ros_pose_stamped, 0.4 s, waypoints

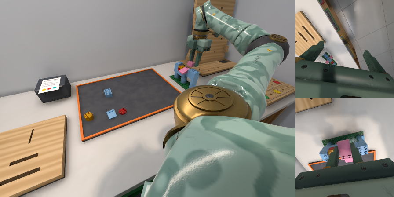R 158 -740 125, -1 -1 -100, -68 74 0, 31. L 511 110 236, 1 0 -100, 0 100 0, 110. Base. Head -73 39. Camera 207 -82 389, 23 -74 -64, -96 -29 0
right_pose: {position: {x: 0.1579, y: -0.7403, z: 0.1252}, orientation: {x: 0.364, y: -0.931, z: 0.002, w: 0.007}}
right_gripper: {position: 0.0309}
left_pose: {position: {x: 0.5105, y: 0.1102, z: 0.2361}, orientation: {x: -0.001, y: 1.000, z: -0.002, w: 0.003}}
left_gripper: {position: 0.1100}
base: {forward: 0.0000, left: 0.0000, turn_left: 0.000}
head: {pan: -1.273, tilt: 0.688}

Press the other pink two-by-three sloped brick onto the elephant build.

right_pose: {position: {x: 0.1592, y: -0.7386, z: 0.1055}, orientation: {x: 0.371, y: -0.928, z: 0.005, w: 0.007}}
right_gripper: {position: 0.0209}
left_pose: {position: {x: 0.5107, y: 0.1103, z: 0.2360}, orientation: {x: 0.000, y: 1.000, z: 0.000, w: 0.000}}
base: {forward: 0.0004, left: 0.0000, turn_left: 0.000}
head: {pan: -1.268, tilt: 0.688}
